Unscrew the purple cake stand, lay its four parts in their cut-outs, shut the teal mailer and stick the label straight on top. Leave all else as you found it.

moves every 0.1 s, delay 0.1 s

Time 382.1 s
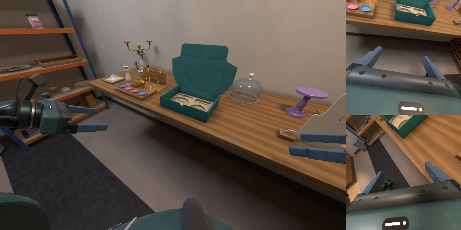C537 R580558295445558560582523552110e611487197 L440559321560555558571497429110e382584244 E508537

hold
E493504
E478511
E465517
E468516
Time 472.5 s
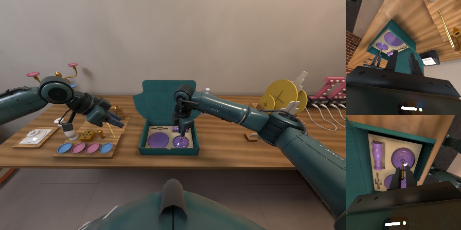C541 R511608336500600500529500404013e578561302 L447584330541586529443500582030e373543260 E500541

R500500500500534500500
R500500500500512500487
hold
hold
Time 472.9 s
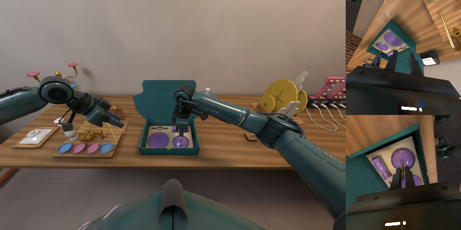C541 R511608336500600500488500401006e577563302 L447584330541586529443500582030e373543260 E500541

hold
hold
hold
R500501500500489500500
R500502500500471500500
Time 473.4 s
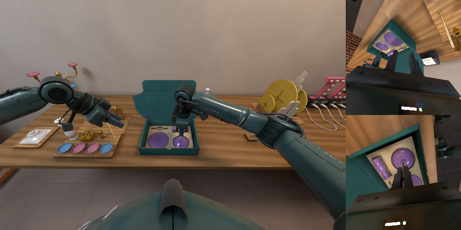C541 R511608336500600500490500400005e577563302 L447584330541586529443500582030e373543260 E500541

R500502500500459499500
R500502500500456499500
R500502500500454500500
R500502500500454500500
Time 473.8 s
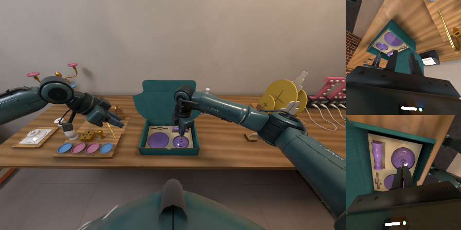C541 R511608336500600500548500413005e578561302 L447584330541586529443500582030e373543260 E500541

R500502500501454500500
R500502500501454500500
R500502500501454500500
R500502500500454500500
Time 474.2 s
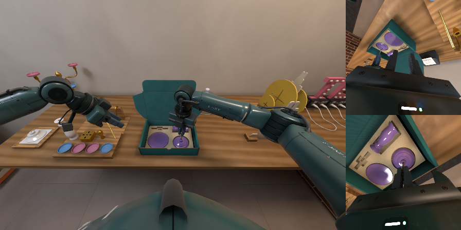C541 R511608336500600500593500464005e579558303 L447584330541586529443500582030e373543260 E500541

R500502500500455500500
R500502500501455500500
R500502500501454500500
R500502500501454500500
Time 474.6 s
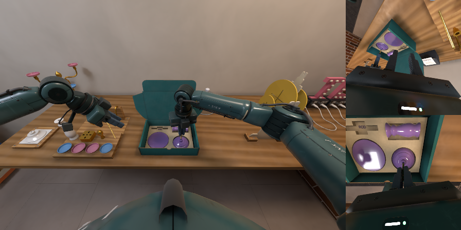C541 R511608336500600500595500531005e579555304 L447584330541586529443500582030e373543260 E500541

R499502500500455500500
R499502500500454500500
R500502500501454500500
R500502500501454500500
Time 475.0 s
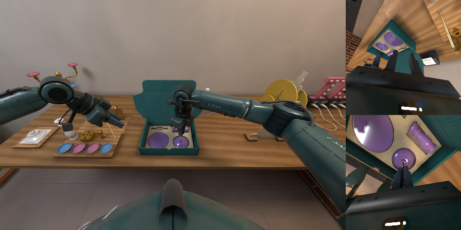C541 R511608336500600500553500585005e579553304 L447584330541586529442500582030e373543260 E500541

R500502500500454500500
R500503500500454500500
R500503500500455500500
R500502500500454500500
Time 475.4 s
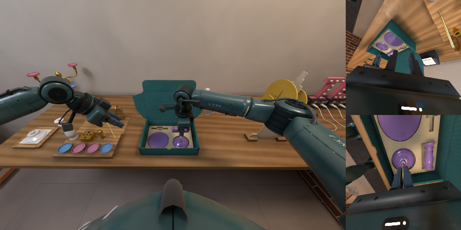C541 R511608336500600500487500599005e579551304 L447584330541586529443500582030e373543260 E500541

R500502500500454500500
R500503500500454500500
R500503500500454500500
R500503499500455500500
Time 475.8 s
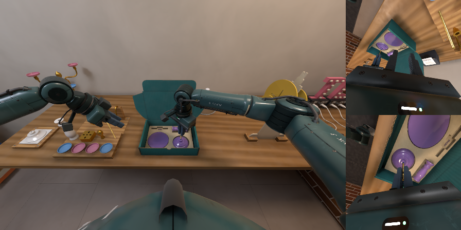C541 R511608336500600500427500568005e579550305 L447584330541586529443500582030e373543261 E500541

R500503499500454500500
R500502499500454500500
R500503499500454500500
R500503500500454500500
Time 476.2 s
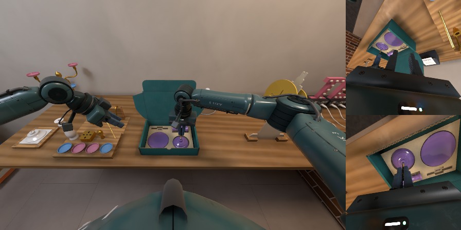C541 R511608336500600500400500506005e579548305 L447584330541586529443500582030e373543260 E500541

R500502500500454500500
R500502499500454499500
R500503499500455500500
R501503500500456500500
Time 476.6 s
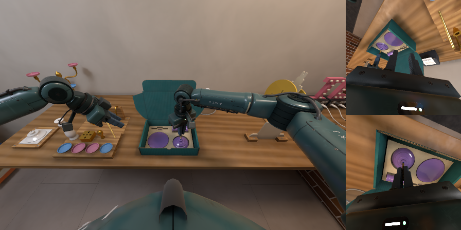C541 R511608336500600500419500441005e579547305 L447584330541586529443500582030e373543260 E500541

R501503500500471500500
hold
hold
hold
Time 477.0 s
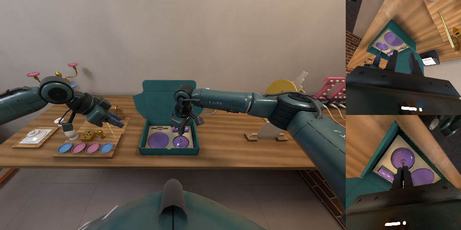C541 R511608336500600500443500418005e579546305 L447584330541586529443500582030e373543260 E500541

R500500500
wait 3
R500502500500500500510
R501503500501504500508
R501502500501524500500
R500500500500546500500
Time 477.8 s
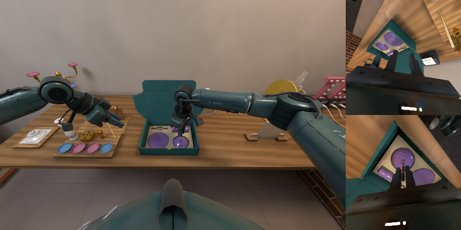C541 R511608336500600500441500419013e579546305 L447584330541586529443500582030e373543260 E500541

R499500500500557500500
R500500500500559501500
R500499500500558501500
R501499500500559501500
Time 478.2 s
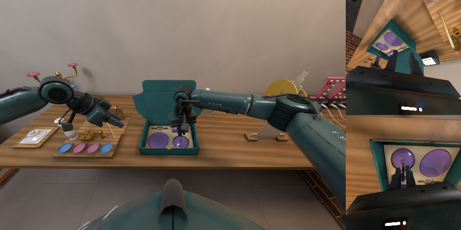C541 R511608336500600500401500484013e579548305 L447584330541586529443500582030e373543260 E500541

R500500500500559501500
R500500500500559500500
R500500500500559500500
R500500500500559501500
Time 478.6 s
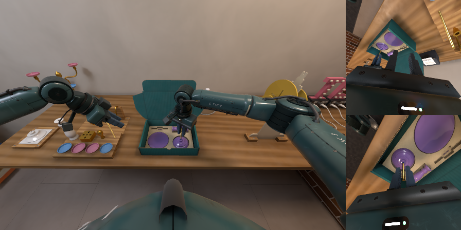C541 R511608336500600500426500567013e579549304 L447584330541586529443500582030e373543260 E500541

R500499500500559501500
R500499500500558501500
R500500500500558500500
R500500500500558500500
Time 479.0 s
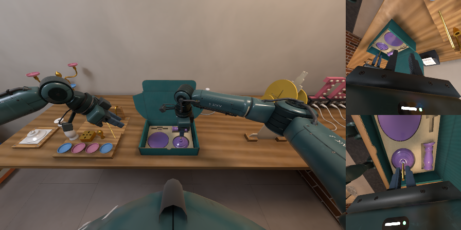C541 R511608336500600500506500600013e579552304 L447584330541586529443500582030e373543260 E500541

R500499500500559501500
R501500500500559501500
R501500500500559500500
R500500499500559500500
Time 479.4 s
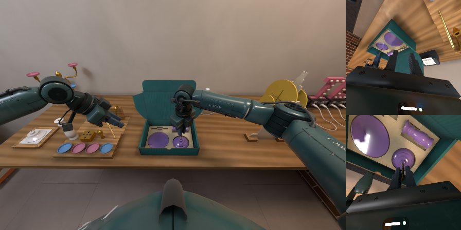C541 R511607336500600500581500559013e579554304 L447584330541586529443500582030e373543260 E500541

R499500500500559500500
R500500500500559500500
R500500500500559501500
R500500500500559501500
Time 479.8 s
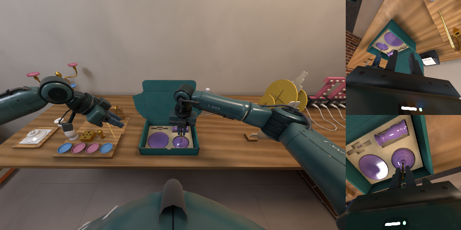C541 R511607336500600500597500474013e579557303 L447584330541586529443500582030e373543260 E500541

R500501500500559500500
R500500500500559500500
R500500500500559500500
R500500499500555500500
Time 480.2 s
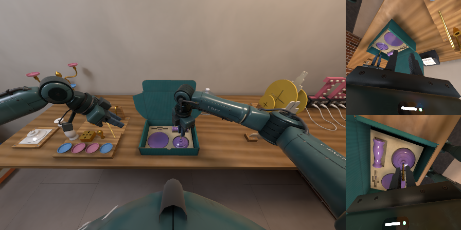C541 R511607336500600500540500408013e578560302 L447584330541586529442500582030e373543260 E500541

R500500500500534500500
R500500500500512500487
hold
hold
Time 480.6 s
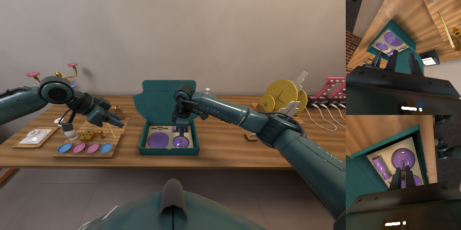C541 R511608336501600500488500401008e577562302 L447584330541586529443500582030e373543260 E500541

hold
hold
hold
R500501500500490500500
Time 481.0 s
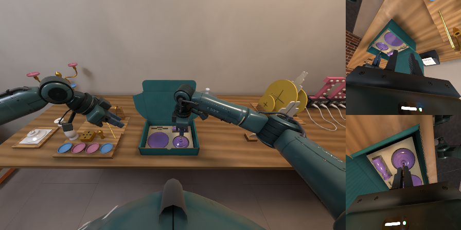C541 R511607336501600500488500401005e577562302 L447584330541586529443500582030e373543260 E500541

R500501500500471500500
R500502500500459500500
R500503500500455500500
R500503500500455500500
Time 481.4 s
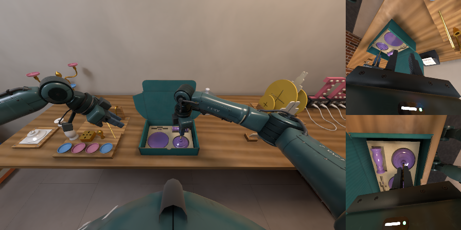C541 R511608336500600500533500406005e578561302 L447584330541586529443500582030e373543260 E500541

R500502499500454500500
R500502499500454500500
R500502499500454500500
R500503499500455499500
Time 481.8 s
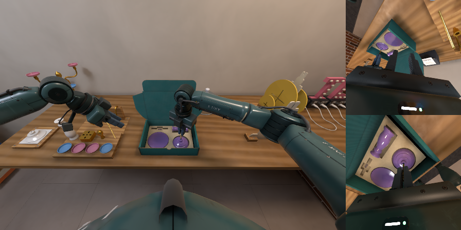C541 R511607336500600500586500449005e579558303 L447584330541586529443500582030e373543260 E500541

R501502499500455499500
R501503499500455499500
R501503499500454499500
R501502499500455499500
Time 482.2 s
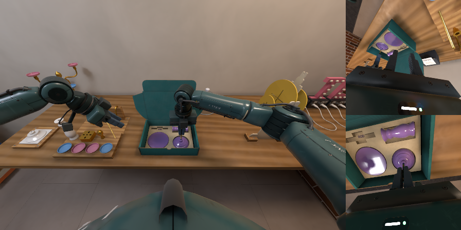C541 R511607336500600501599500515005e579555303 L447584330541586529443500582030e373543260 E500541

R501503499499455499500
R501503499500455499500
R501502499500454499500
R501502500500454499500
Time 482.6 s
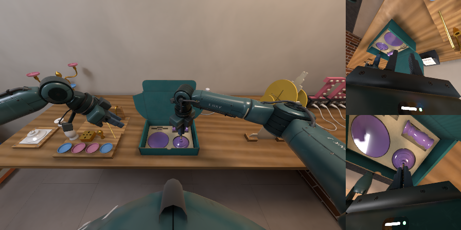C541 R511607336500600501567500574005e579553304 L447584330541586529443500582030e373543260 E500541

R501502500500455499500
R501502500500455499500
R501503500500455499500
R501503501501455499500
